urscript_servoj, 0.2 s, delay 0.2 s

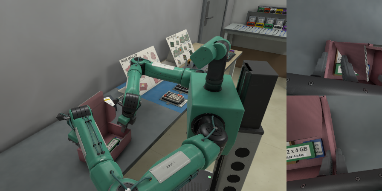R joints 95 14 -93 113 -99 93 -63, 477 26 66, 25 -8 -97, -30 -95 0, 9. L joints 98 54 -87 105 95 -76 36, 616 231 148, 26 -28 -93, -30 -93 19, 30. Torso joints 473. Base. Camera 215 869 812, 15 -84 -52, -98 -18 0
servoj([1.6667, 0.2413, -1.6227, 1.9748, -1.7323, 1.6292, -1.1080]) # right
rq_move(235) # right
servoj([1.7117, 0.9457, -1.5202, 1.8405, 1.6584, -1.3212, 0.6252]) # left
rq_move(186) # left
set_torso([0.473])
set_base([0.000, 0.000, 0.0000])

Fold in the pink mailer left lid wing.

servoj([1.6529, 0.2370, -1.6399, 1.9731, -1.7502, 1.6184, -1.1045]) # right
rq_move(242) # right
servoj([1.7327, 0.8857, -1.5744, 1.9186, 1.3656, -1.2166, 0.7816]) # left
rq_move(185) # left
set_base([0.000, 0.000, -0.0003])
